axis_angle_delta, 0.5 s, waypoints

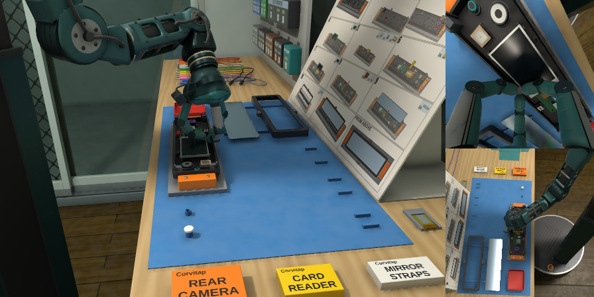R 244 279 38, 0 0 -100, -76 64 0, 10, tips 0 -13 137, 11 6 137, -12 7 136. Base. Camera 594 -423 370, -37 83 -41, 92 40 -2

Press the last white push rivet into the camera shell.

position: 0.0 0.0 3.0; gripper: 1.9; thumb: 0.0 -0.6 0.0; index: 0.5 0.2 0.0; middle: -0.3 0.2 0.0
base: 0.0 0.0 0.0
